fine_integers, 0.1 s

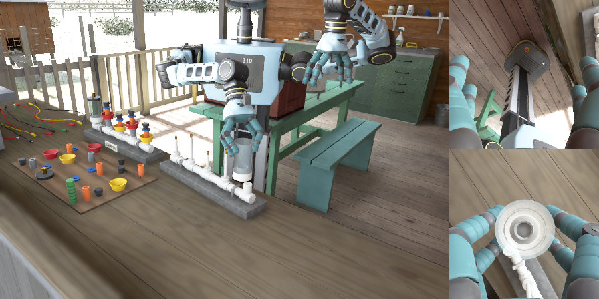R 597 156 1100, 49 31 -82, 55 -83 2, 36, tips 19 -25 130, 19 27 131, -19 28 131, -19 -27 131. L 349 341 1254, 0 0 -100, 64 -77 0, 112, tips 19 66 131, 19 -66 131, -19 -66 131, -19 66 131. Base. Camera 1413 355 1465, -88 -27 -40, -31 95 3
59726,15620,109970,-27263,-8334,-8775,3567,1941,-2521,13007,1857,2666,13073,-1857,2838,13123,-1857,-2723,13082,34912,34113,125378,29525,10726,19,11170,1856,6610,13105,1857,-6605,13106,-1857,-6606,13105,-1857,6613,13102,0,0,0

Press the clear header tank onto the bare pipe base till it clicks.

59831,18627,109450,-26940,-8902,-8742,2077,1845,-202,12192,2057,-1128,11271,-1657,-1156,11125,-1657,1083,11281,34906,34069,125389,29520,10723,11,11170,1855,6610,13104,1857,-6605,13106,-1857,-6606,13105,-1857,6614,13101,-3,-3,1
